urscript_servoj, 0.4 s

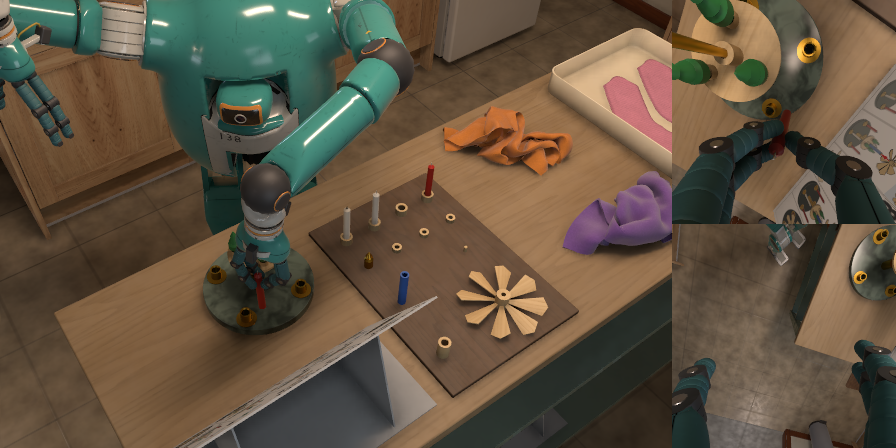R joints 135 96 -81 104 123 -115 -6, 351 -344 369, 0 0 -100, 64 77 0, 126, tips 0 -75 146, 12 74 147, -12 74 147. L joints 122 31 -101 61 -53 79 105, 553 2 150, -7 -10 -99, 54 83 -12, 1, tips 0 9 145, 12 -8 147, -12 -10 146. Torso joints 460. Base. Camera 1303 39 1115, -66 8 -74, 12 99 0
servoj([2.3557, 1.6710, -1.4174, 1.8178, 2.1550, -2.0125, -0.1027]) # right
rq_move(0) # right
set_thumb([0.000, -0.075, 0.146]) # right
set_index([0.012, 0.074, 0.147]) # right
set_middle([-0.012, 0.074, 0.147]) # right
servoj([2.1266, 0.5394, -1.7684, 1.0566, -0.9297, 1.3760, 1.8260]) # left
rq_move(254) # left
set_thumb([0.000, 0.009, 0.145]) # left
set_index([0.012, -0.008, 0.147]) # left
set_middle([-0.012, -0.010, 0.146]) # left
set_torso([0.460])
set_base([0.000, 0.000, 0.0000])

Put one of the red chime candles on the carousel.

servoj([2.1260, 0.4691, -1.7684, 1.0604, -0.9382, 1.3296, 1.9076]) # left
rq_move(255) # left
set_thumb([0.000, 0.001, 0.141]) # left
set_index([0.012, -0.003, 0.144]) # left
set_middle([-0.012, -0.003, 0.144]) # left
set_base([0.000, 0.000, -0.0001])
